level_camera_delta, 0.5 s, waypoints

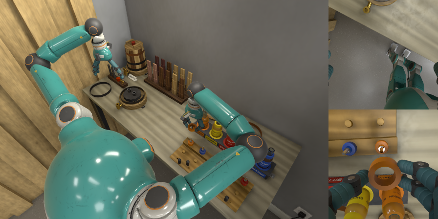R 104 741 584, 0 100 0, -72 0 70, 33, tips 0 -25 145, 12 25 146, -12 25 146. L -307 554 788, 0 100 0, 94 0 -33, 126, tips 0 75 145, 12 -74 147, -12 -74 147. Base. Camera 1726, -4 72 69, 100 5 0

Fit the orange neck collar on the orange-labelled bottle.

R570462587501500501485t500516494i500488496m500487496 B500500500
